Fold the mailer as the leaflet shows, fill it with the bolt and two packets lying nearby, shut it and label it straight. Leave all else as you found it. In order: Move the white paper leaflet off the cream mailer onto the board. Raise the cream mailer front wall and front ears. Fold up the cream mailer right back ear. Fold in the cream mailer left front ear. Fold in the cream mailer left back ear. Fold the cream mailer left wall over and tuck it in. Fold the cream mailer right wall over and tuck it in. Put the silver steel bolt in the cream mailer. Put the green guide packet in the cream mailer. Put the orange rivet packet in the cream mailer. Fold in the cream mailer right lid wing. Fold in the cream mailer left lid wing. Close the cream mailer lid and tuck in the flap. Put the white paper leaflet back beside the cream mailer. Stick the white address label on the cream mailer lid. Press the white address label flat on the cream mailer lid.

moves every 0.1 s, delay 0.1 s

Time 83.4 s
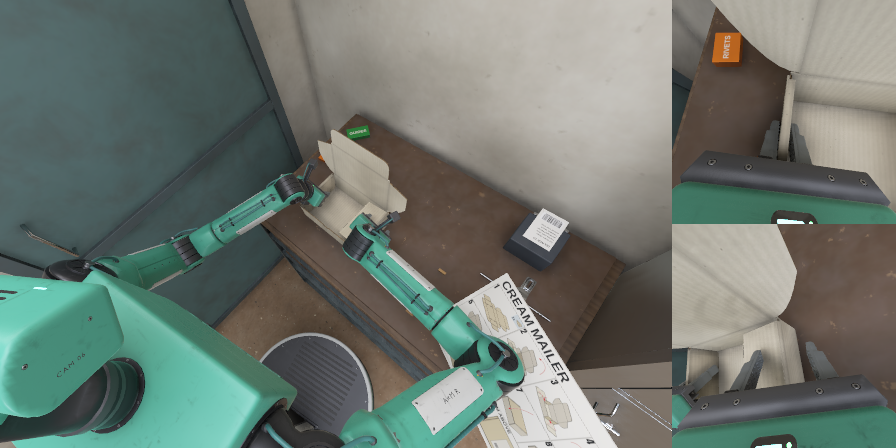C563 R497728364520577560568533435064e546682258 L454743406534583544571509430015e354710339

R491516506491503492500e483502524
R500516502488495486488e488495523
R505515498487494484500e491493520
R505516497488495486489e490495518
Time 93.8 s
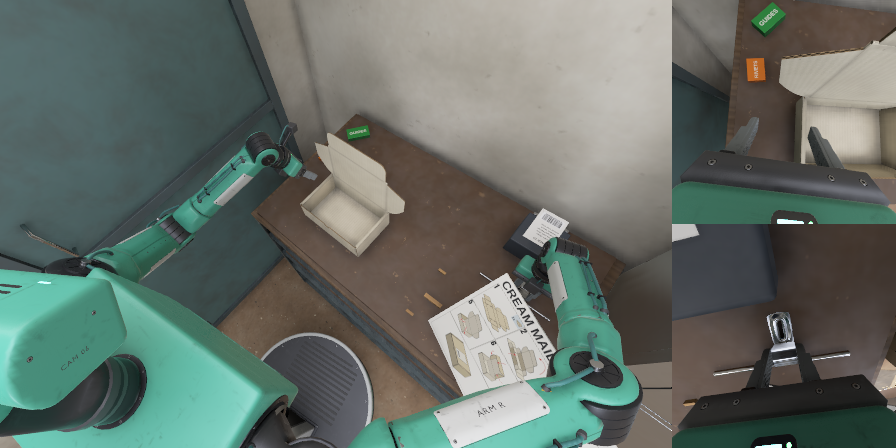C563 R596745312488598488573501432035e567641247 L444714411535589530566500425073e348699351

hold
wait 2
R498477499500499500500
R497454501500497500500e506472490
R494443504500495500500
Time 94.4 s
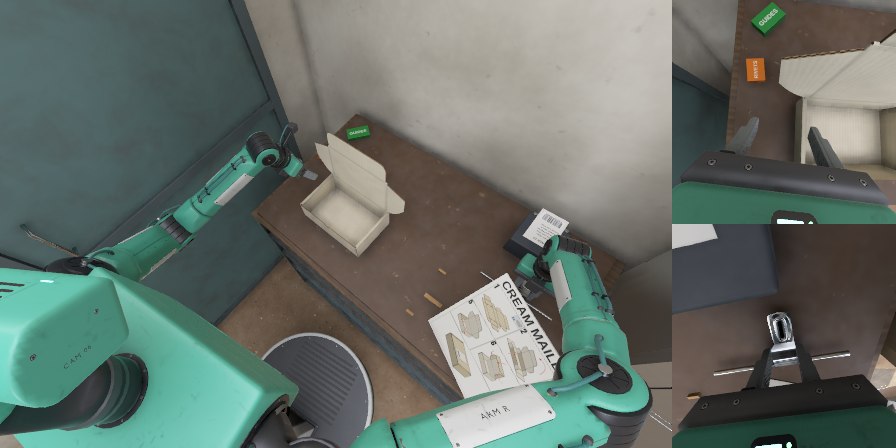C563 R595742312488598487574501432035e568639246 L444714411535589530566500425073e348699351

R488444505499494500500
R482448509500495500500
R476452512500496500500e500476499 Le502500502
R468459514e498477504
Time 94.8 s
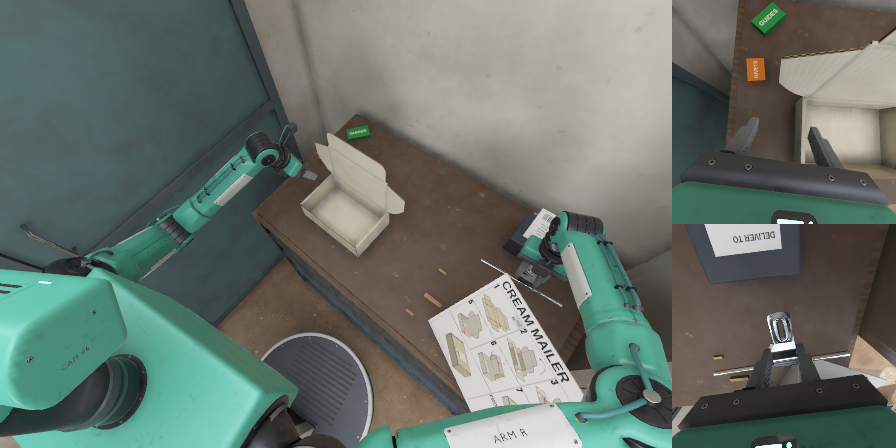C563 R590716316489599487579501439035e570626240 L444714411535589531566500425073e348699351

R461464516500501500500e497481507
R457469517500503500500
R455474516500503500500
R452479516500503500500
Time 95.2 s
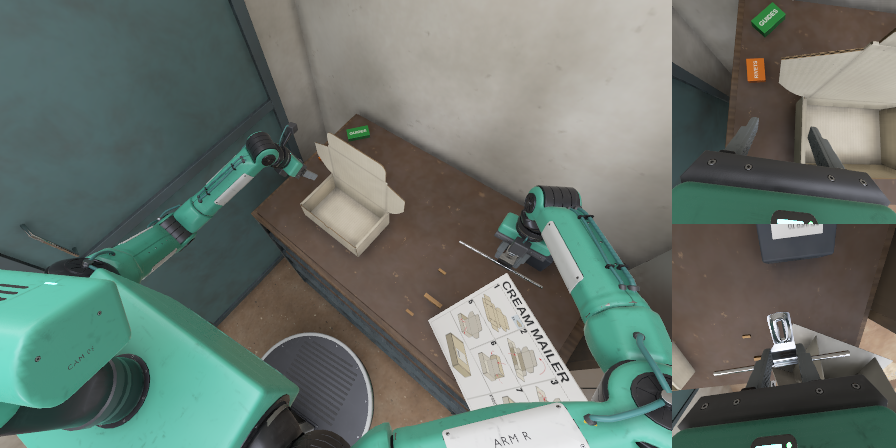C563 R573701323490599487578500438035e569617241 L444714411535589531566500425073e348700352

R450484516500503501500e494491519
R449490515500502501500e493492521
R448494513500502500500e492495523
R447500511500502500500e491498524
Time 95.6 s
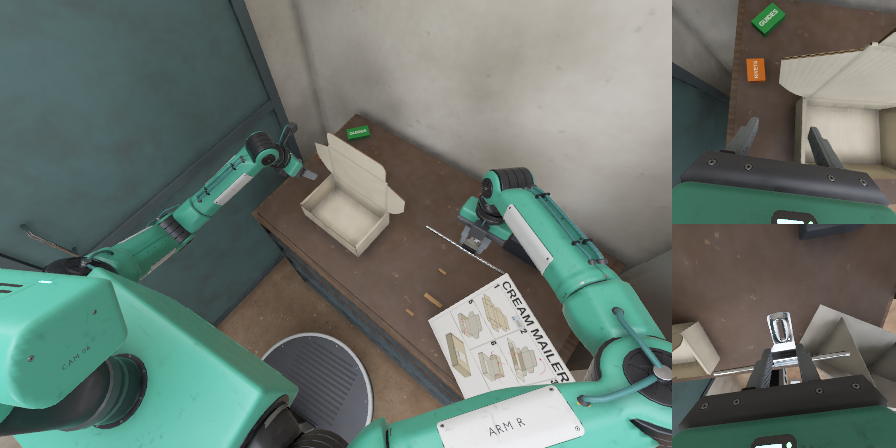C563 R551696331489598487576500435035e567613248 L444714411535589530566500425073e348699351

R447504511e490501526
R447507509500501500500e489502527
R447508509e487502529
R448509509e485504531
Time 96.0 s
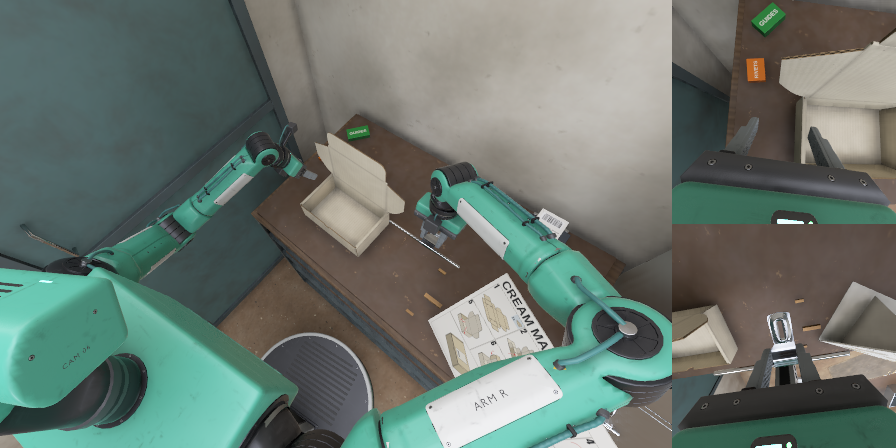C563 R528698336489598487575500433035e563612259 L444714411535589530566500425073e348699351

R448509509501501501500e484504530
R447509508e482505531
R448509509500501500500e479506533
R449509512e475508536
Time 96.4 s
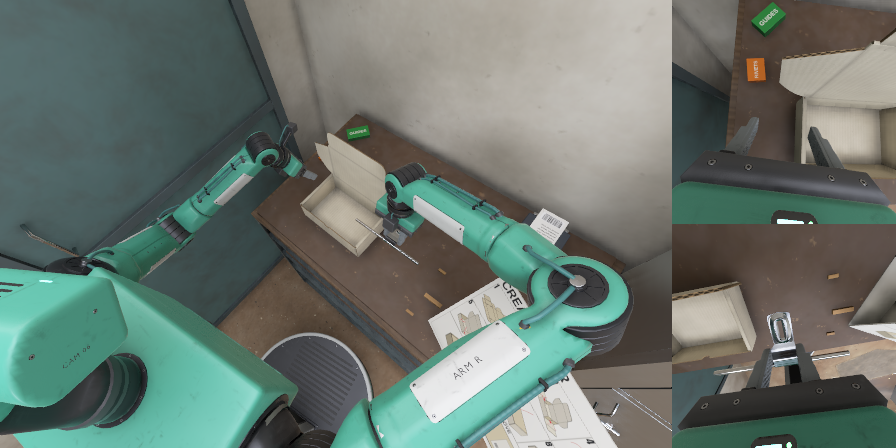C563 R504703341488598487574500432035e557613272 L444714411535589530566500425073e348699351

R450511515e473509535
R453513520e470512535
R457515525501501500500e467515535
R463516531
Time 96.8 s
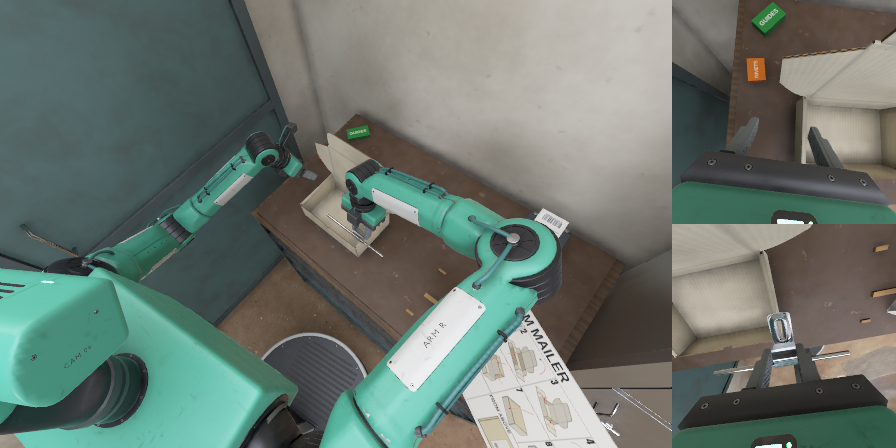C563 R483709350488598487573500432035e545617288 L443714411535589530566500425073e348700351

R469518536
R474518535
R479515532
R487510522e475512515
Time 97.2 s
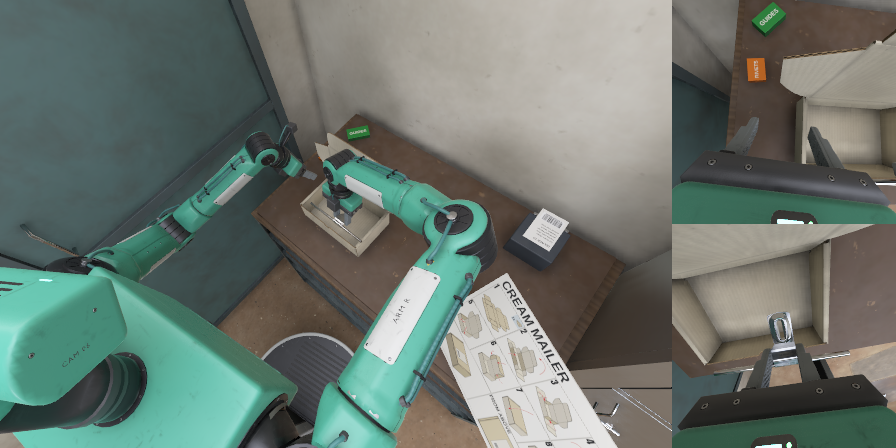C563 R471716364488598487573500432035e530626302 L443714411535589530566500425073e348699351

R494505511
hold
hold
R502498499
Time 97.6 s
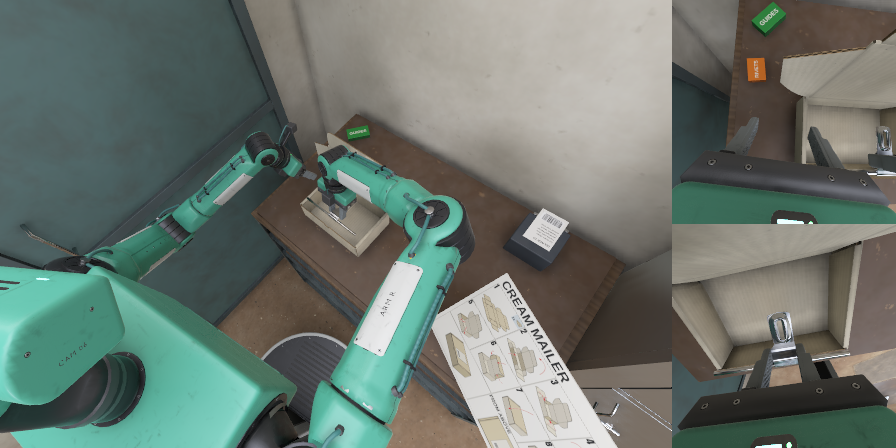C563 R467719371488599487573500431035e523629307 L443714411535589530566500425073e348699351

hold
R500499499
hold
hold
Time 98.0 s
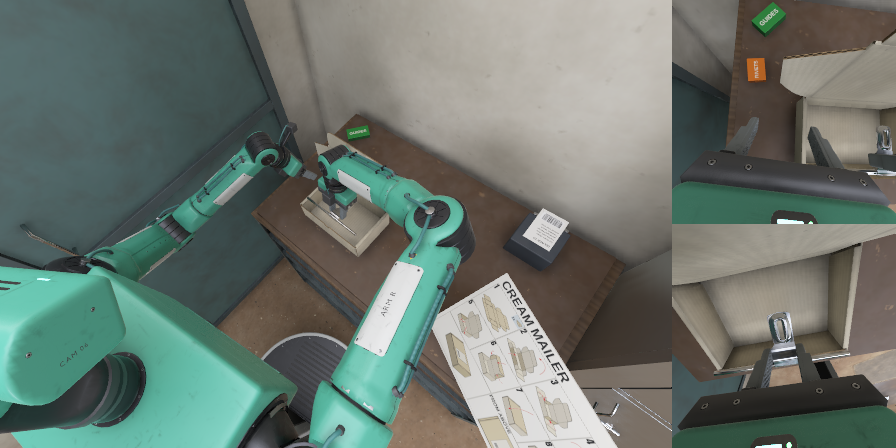C563 R467719371488599488573500432035e523629307 L443714411535589530566500425073e348699351

R501498499
hold
hold
hold
R501519500500499500500
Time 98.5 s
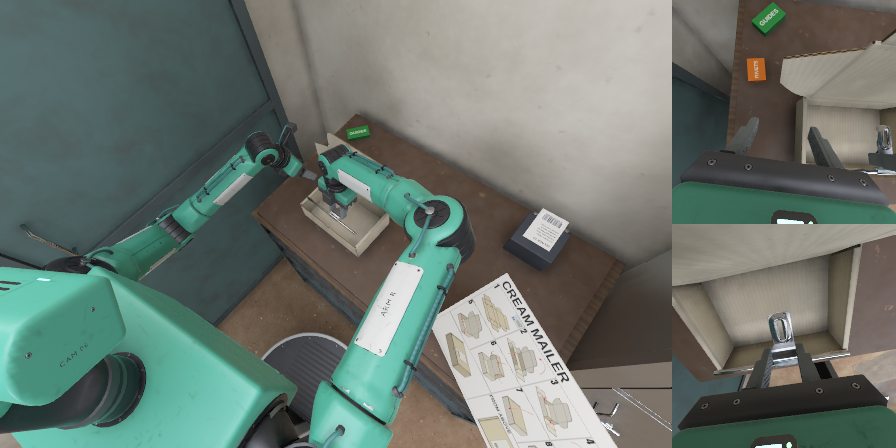C563 R467719372488599488573500432035e523629307 L443714411535589530566500425073e348699351

R501540501
R501547502
R501542502e485530503
R501533500e487523503
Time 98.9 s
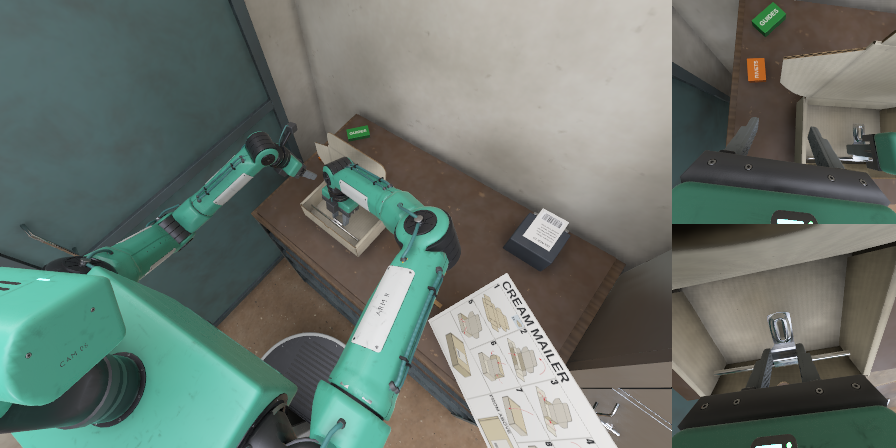C563 R468736373488598487573500432035e519639308 L443714411535589530566500425073e348699351

R500522498500499500512e490517501
R500510498
R500501499501500500500
hold
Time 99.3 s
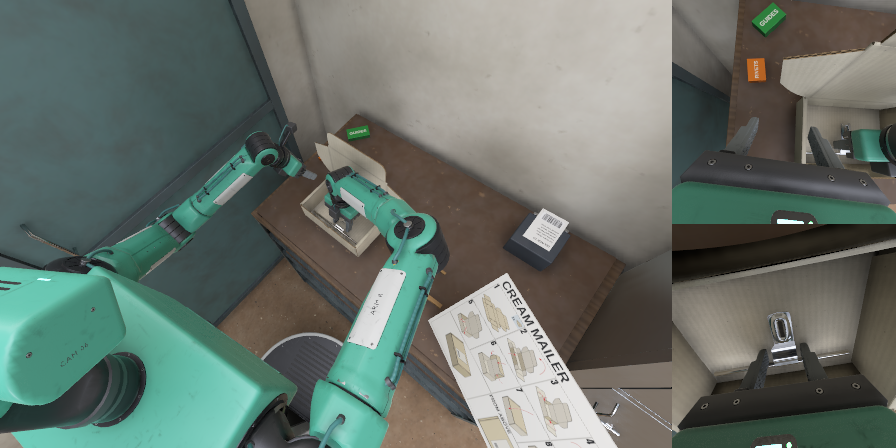C563 R468744373488598487574500433047e515646308 L443714411535589530566500425073e348699351

R501499498
hold
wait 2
R500477499
R501455499
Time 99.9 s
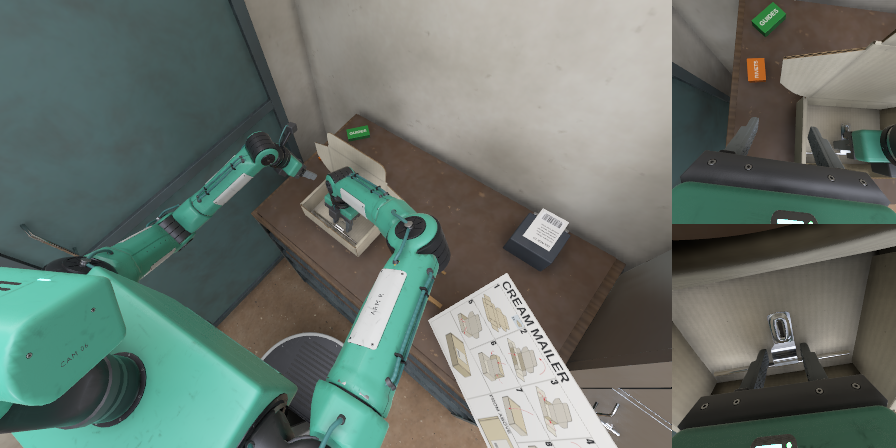C563 R468744373488599487574500433047e516646308 L443714411535589530566500425073e348699351

R503447498501499500500e514465498
R504450494502496501494e516465495
R513463485508487501500
R522477475514479501494
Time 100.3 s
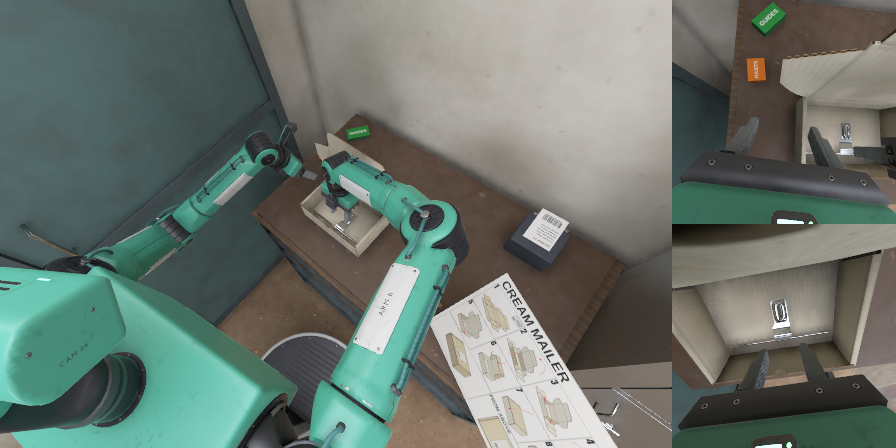C563 R469724372488599489576502435040e523632307 L443714411535589530566500425073e348699351

R527485470517475502500
R527487469517473502495 L501498498
R527489472517473501500e541489461
R527492477517473501495e537494460
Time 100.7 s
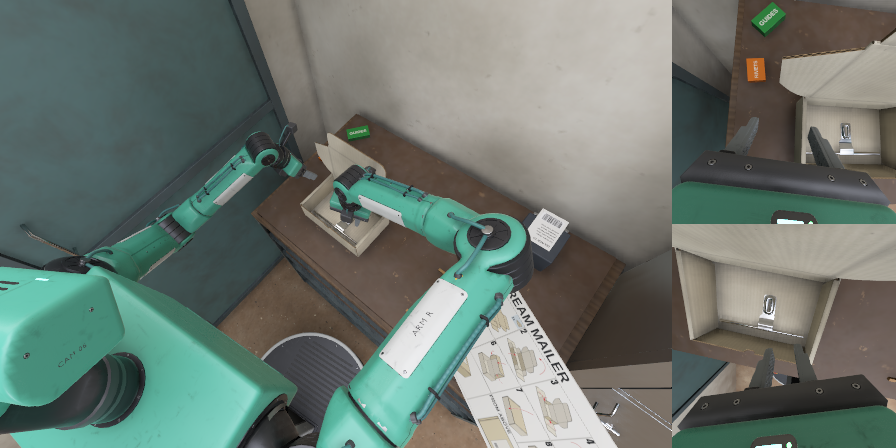C563 R479716360488599509594515468029e542622292 L444714411535589530566500424073e348699351

R529496485517474502500e534500459
R533499492517474502495
R535501495517473502500
R534502495517473502495
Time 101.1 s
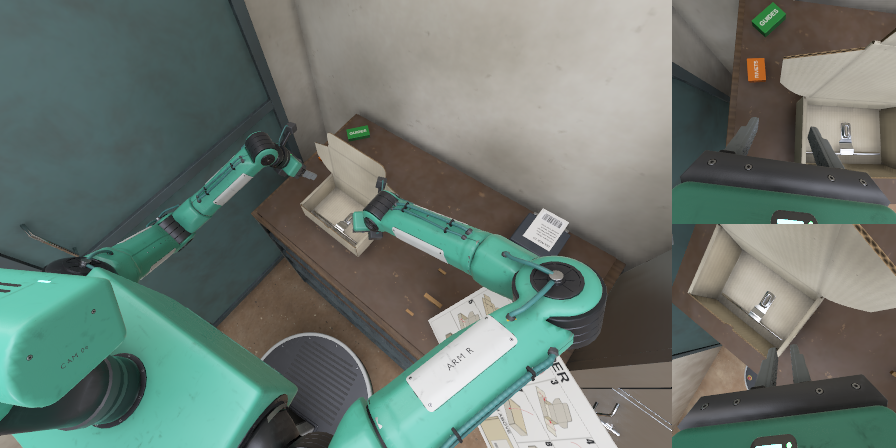C563 R492714353479593529598518513020e557621273 L443714411535588530566500425073e348699351

R533501496517474501500
R531500496517474501496
R530501495517474501500e514540456
R530501495517475501500e509552456
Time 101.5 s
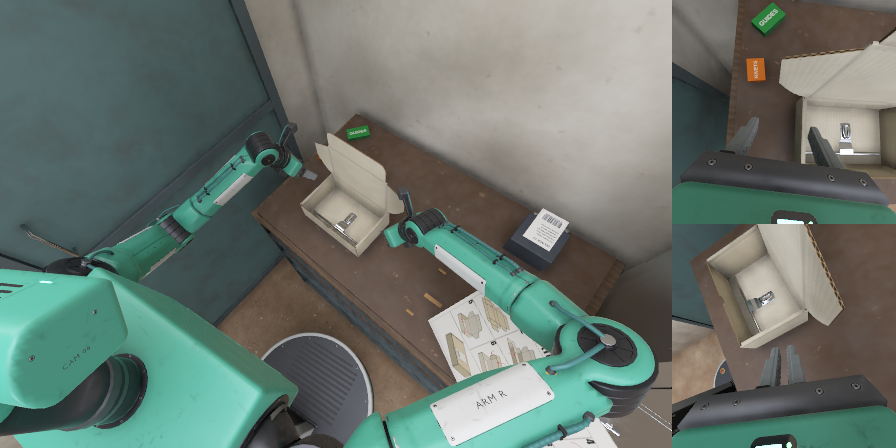C563 R507714352463584541584511554011e566629253 L443714411535589530566500425073e348699351

R522501495511483501500e503537472
R508500497505493500500
hold
R497499500
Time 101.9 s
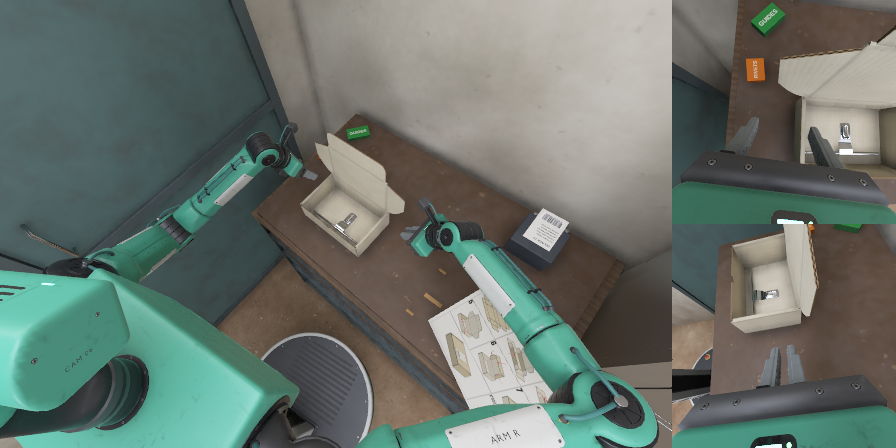C563 R517715350452576544568500574011e568644240 L444714411535589531566500425073e348699351

hold
hold
hold
R498499500
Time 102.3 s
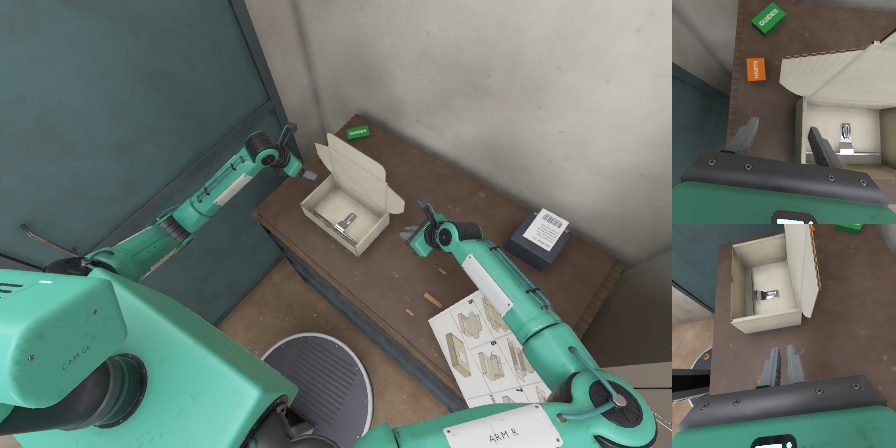C563 R516715350453576544568500574011e568644240 L444714411535589530566500425073e348699351

R498499500
hold
hold
hold
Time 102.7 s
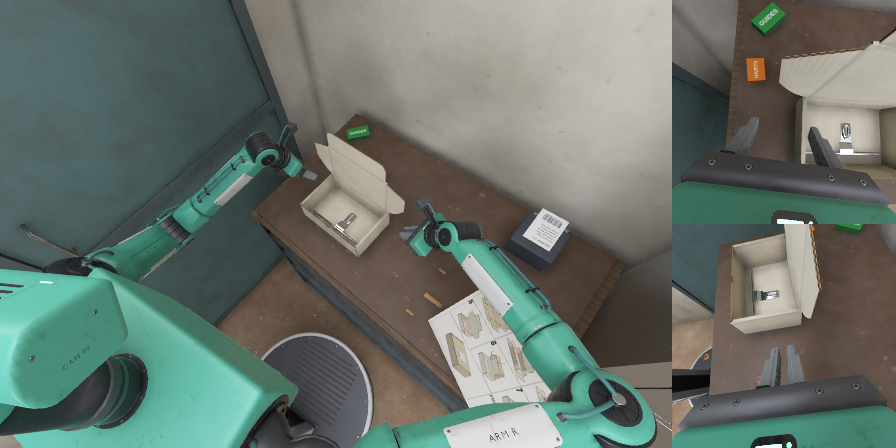C563 R516715350453576544568500574011e568644241 L444714411535589530566500425073e348699351

R498499499 L498499499
R496499501500499500500 L495499499 B501500498
R494499502 L492499499 B501500495
R492500503500499500500 L490499500500499500500 B502499493
R490499504500498500500 L487499499500498500500 B502499491
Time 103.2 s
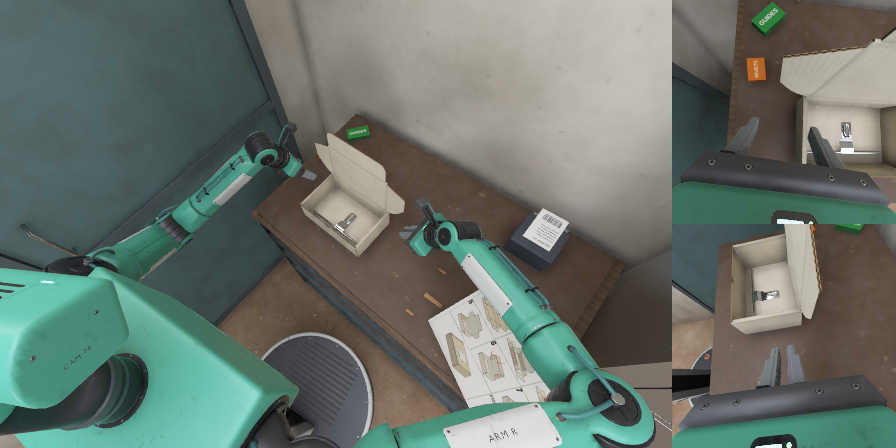C563 R516715350453576544568500574011e568644241 L443714411535589530565500424073e347699352

R489499505500497500500 L484499499500497500500 B502499489
R487499506500497500500 L481499500500497500500 B503499487
R484499507500497500500 L479499499500497500500 B504499486
R483499509500497500500 L477500499500497500500 B504499484
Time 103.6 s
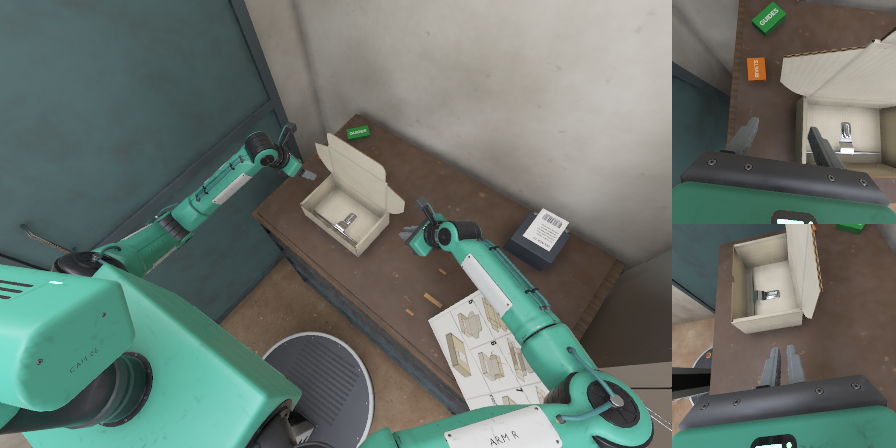C563 R516715350452576543567500574011e568645241 L443714411535589530565500424073e347699353

R482499509500497500500e495500517 L475500500500496500500 B504499482
R481499509500496500500 L473499499500496500500 B504499481
R480499510500496500500 L471498499500496500500 B504498480
R478499510500496500500 L470499499500496500500 B505498479
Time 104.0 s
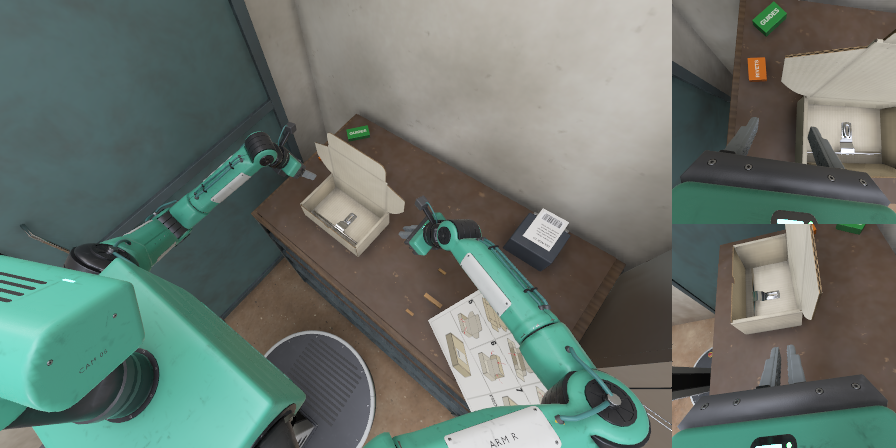C563 R515715351452576543567500574011e568645241 L443714411535589530566500425073e345698355

R478499510500496500500 L470500499500496500500 B505499478
R478499511500495500500 L469500499500495500500 B505499478
R476499512501495500500e492501523 L467499499500495500500 B505498477
R476499511501496500500 L466499499500495500500 B505498477
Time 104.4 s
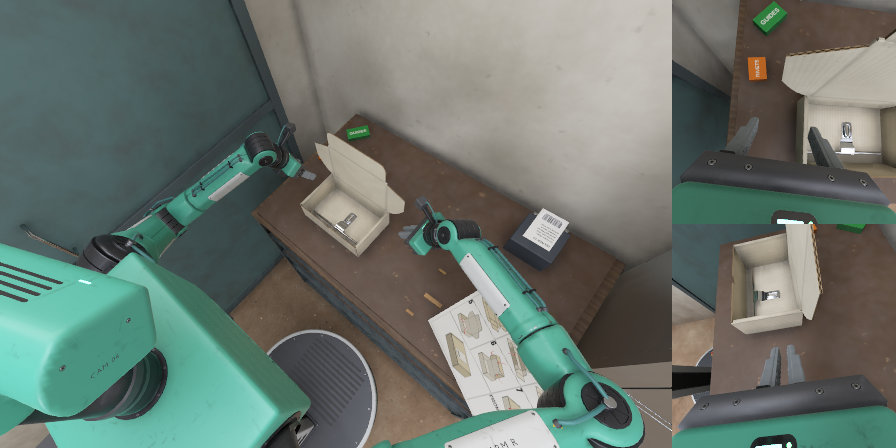C563 R515715351452576543567500574011e567647240 L442714411535588530566500425073e343696357

R477499511500496500500 L467499499500495500500 B505498476
R477499511500495500500 L468499498500495501500 B506498476
R477499511500495500500 L468499498500496501500 B506498477
R478499511500496500500 L469500499500496500500e476494488 B505499478
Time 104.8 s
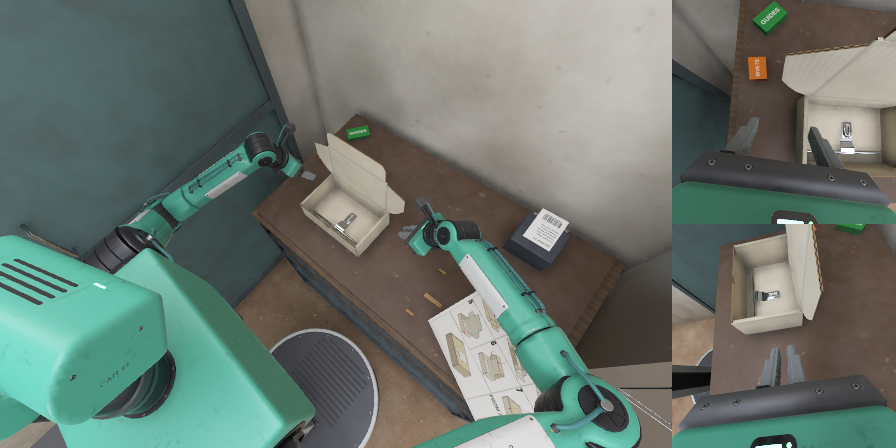C563 R515715351452576543567500574011e566648240 L443714411535589530566500425073e340693360

R478499510500496500500 L470499499500496500500 B505499478
R478498509500496500500 L470498498500496500500 B505498479
R480499509501496500500e493501517 L472499499501496500500 B504498480
R482499508501496500500 L475499499501496500500 B504499482
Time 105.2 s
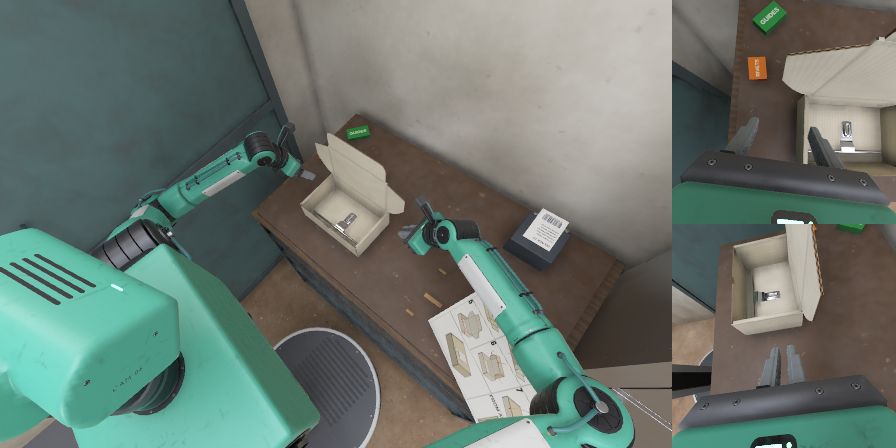C563 R515715351452577543567500574011e565649239 L442714411536588530565500424073e339689361

R483499507500496500500 L476498498500496500500 B504499483
R485499507500497500500 L478500499500496500500 B504499484
R486499507500498500500 L481500499500497501500 B503499486
R488499505500498500500 L483499498500498501500 B503499488
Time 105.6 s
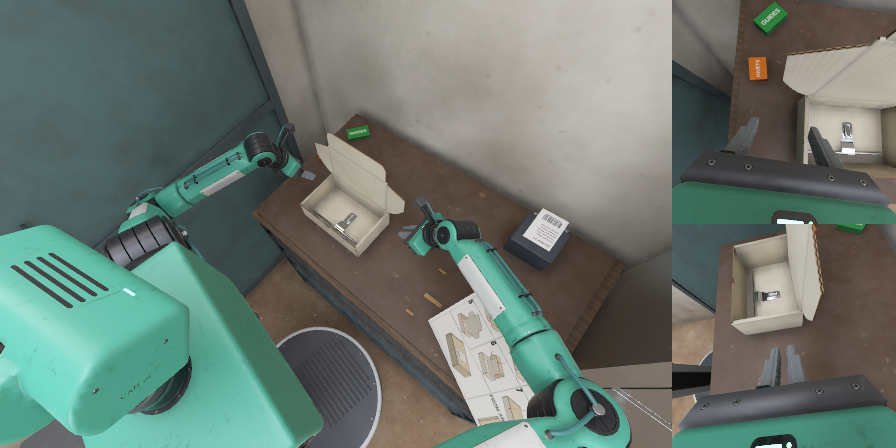C563 R515715351452576543567500574011e564650238 L442714411536588531566500425073e338686361

R489499504500498500500 L485499498500498500500 B502499489
R492499503500498500500 L488499498500498500500 B502499491
R494499502 L491498499 B501499494
R496499501501499500500 L494498499500499500500 B501500496
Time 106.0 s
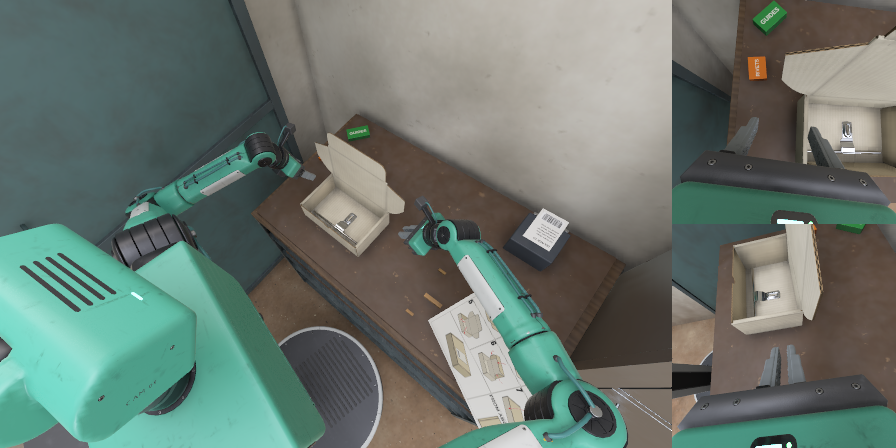C563 R515715351452577543567500574011e563651238 L442714411535588531566500424073e338685360

L497499499
hold
R499499498
hold
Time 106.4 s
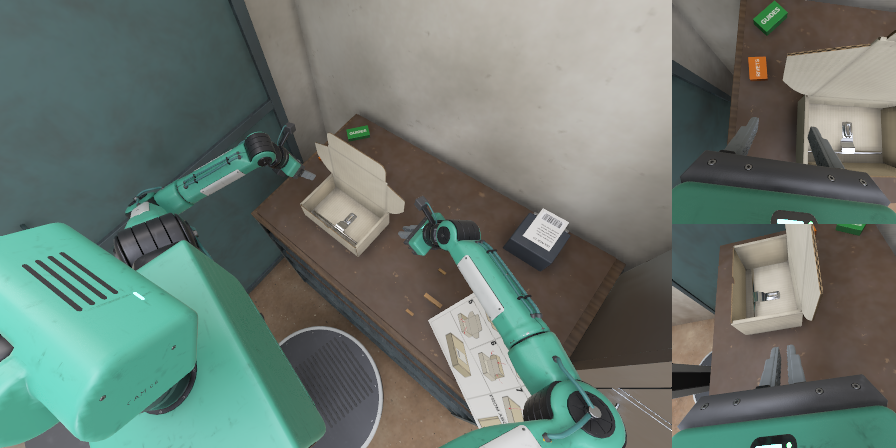C563 R515715351452576543567500574011e563651238 L442714411535588530566500425073e338685360

hold
hold
R500499499
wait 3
L495502520500506500500
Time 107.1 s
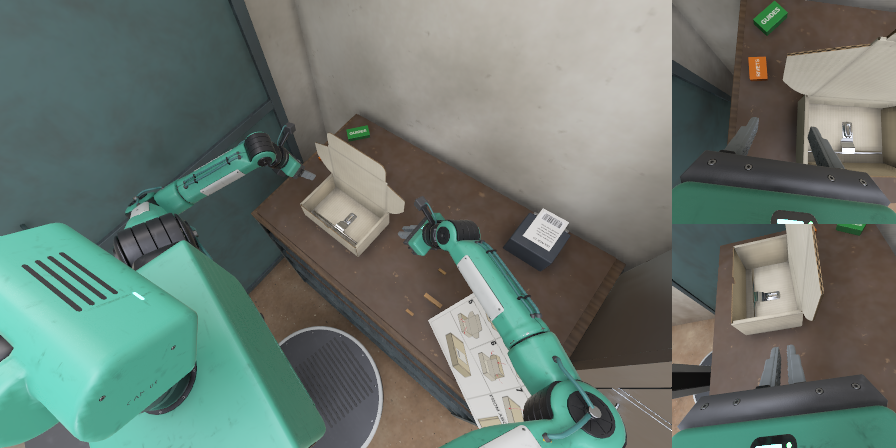C563 R515715351452576543567500574011e563651238 L442714411535588531566500425073e338685360

L490506541501512499500
L490508550501514499500
L495509550500514499500
L505508548501514499500
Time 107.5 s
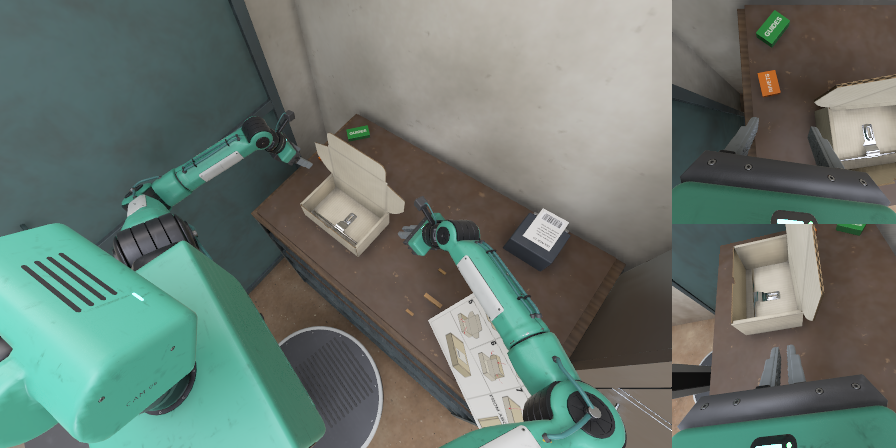C563 R515715351452576543567500574011e563651238 L440718429541588524552500414073e338680365

L516508544501513499500
L526508539501511499500e540506528
L534508535501509499500e548512525
L538508531501508499500e553513522
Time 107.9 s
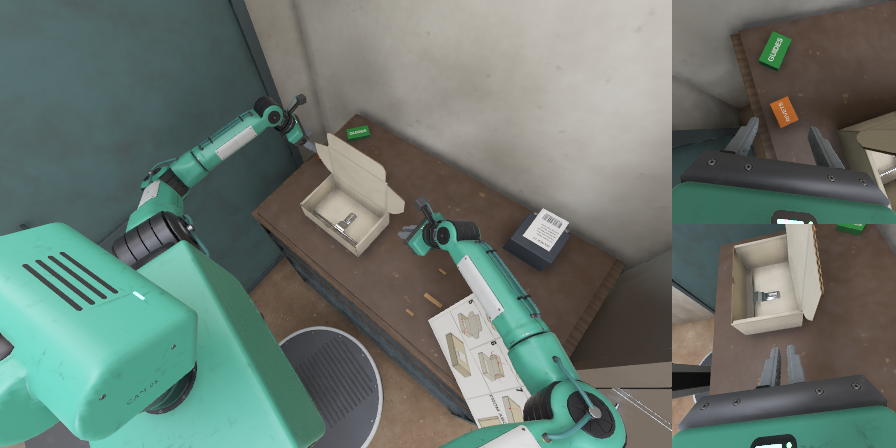C563 R515715351452576544567500574011e563651238 L448722448546587516535499406073e350678377

L540507530501508500500
L541508528501508500500
L541507528501508499500
L539507525501507499500
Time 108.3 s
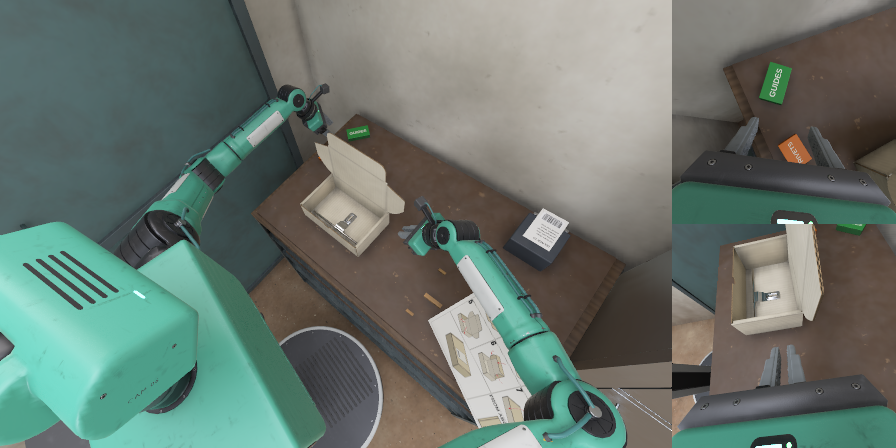C563 R515715351452576543567500574011e563651238 L466727462548587511523499403073e374682385

L534505521501506500500
L524502514501505500500
L513500506
L505499501
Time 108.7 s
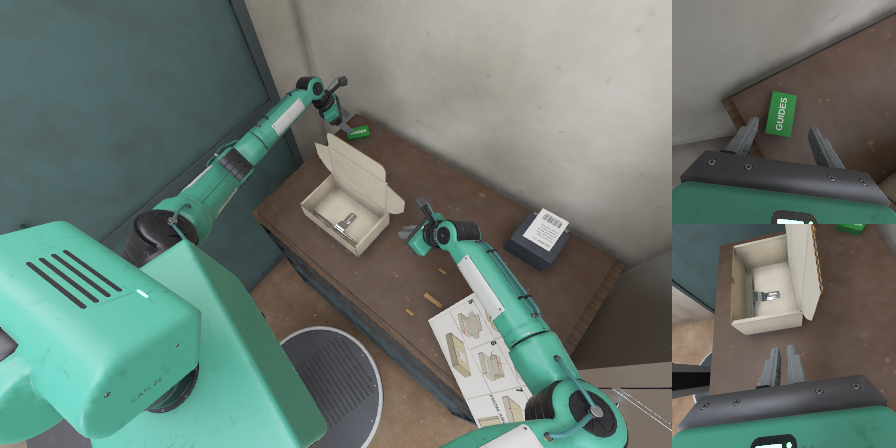C563 R515715351452576543567500574011e563651238 L479729470550587506514499401073e395680390

L501498499
hold
hold
hold
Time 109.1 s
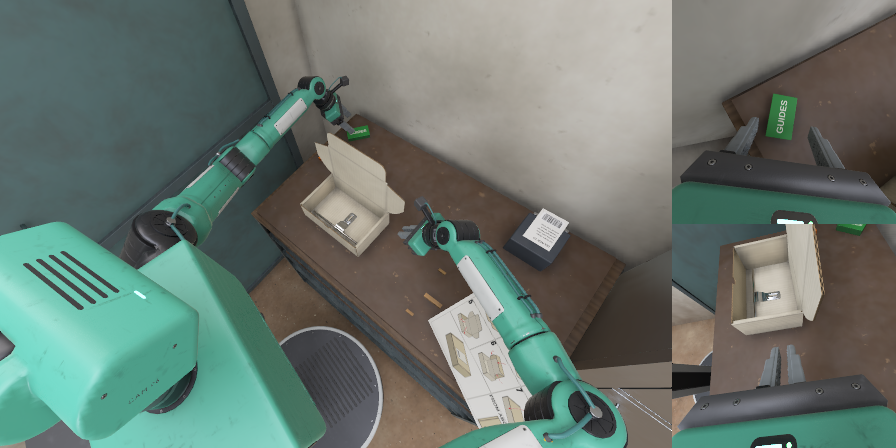C563 R515715351452576544567500574011e563651238 L479729470550587507514500401073e397680390

hold
L500497498
hold
hold
hold
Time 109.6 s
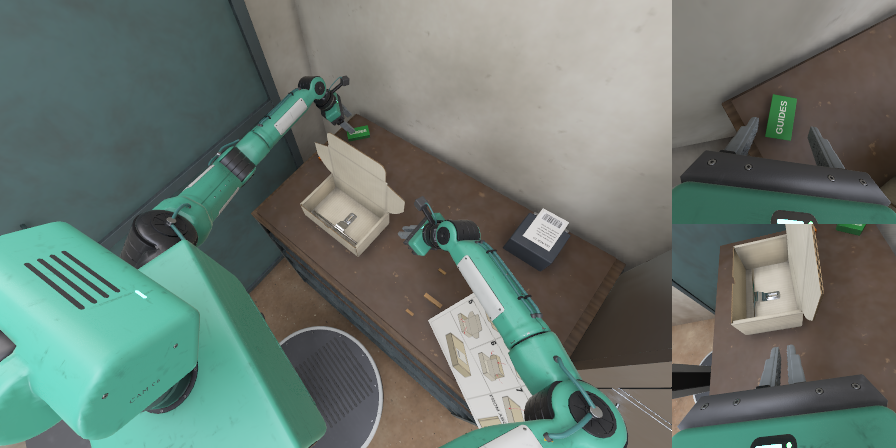C563 R515715351452576543567500574011e563651238 L479729470550587507514500401073e397680390

L507518501
L514537503500501500497
L516537502
L513525501501500501497
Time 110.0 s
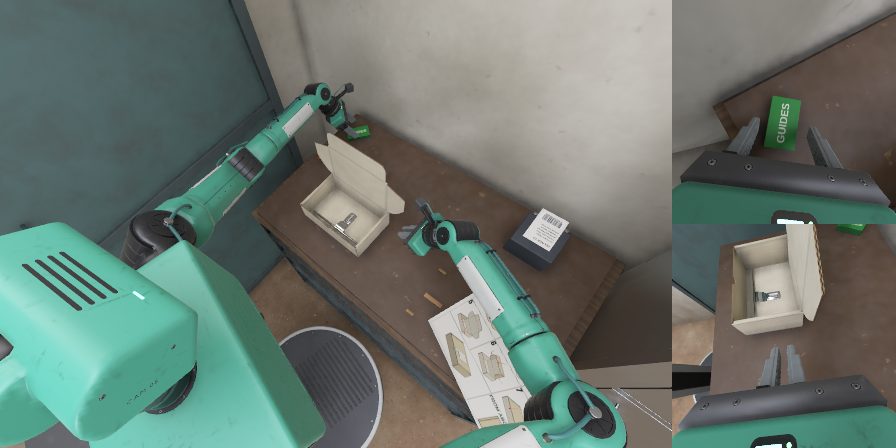C563 R515715351452576544567500574011e563651238 L483740471550586506513499401070e404680389

L506511499
hold
hold
L499498498500500500497
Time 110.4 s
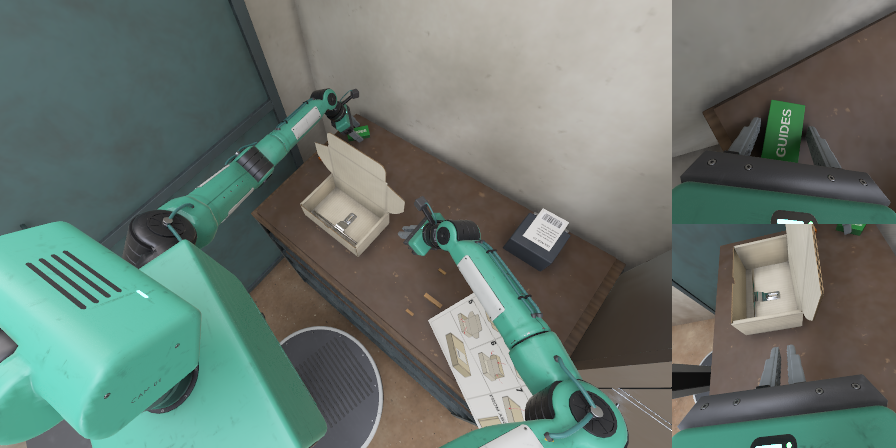C563 R515715351452576543567500574011e563651238 L486745472549587507513500401067e411680389

L500499498500500500497
L501498498500500500497
L500498498
L499498498500500500497
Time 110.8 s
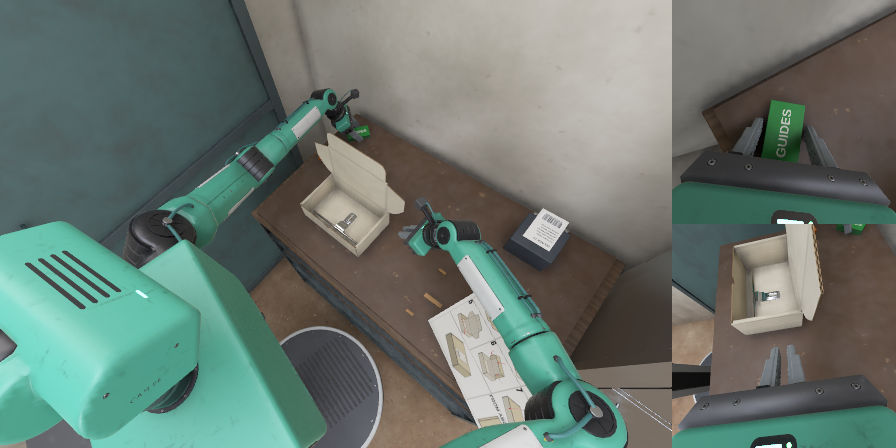C563 R515715351452576543567500574011e563651238 L486745472549587506513500401061e411680389

hold
L499498498501500500497
hold
L499498498500500500497
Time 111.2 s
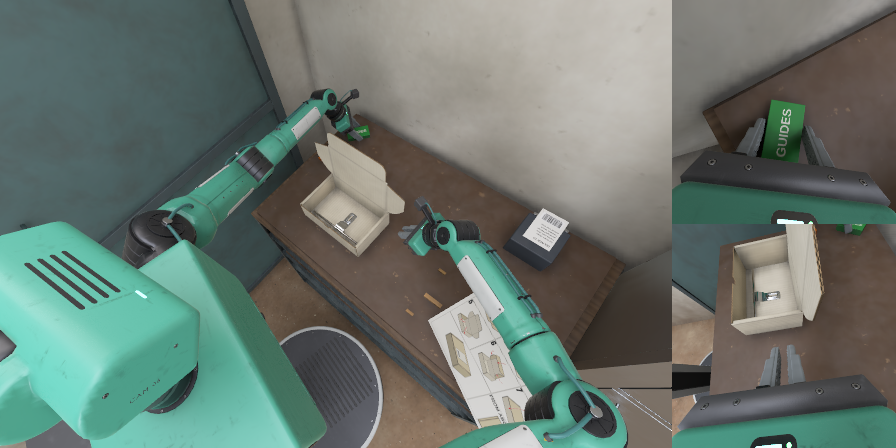C563 R515715351452576543567500574011e563651238 L486745472549587507513500401055e411680389

hold
L500498498500500499497
L500498498
L500498498500500500497
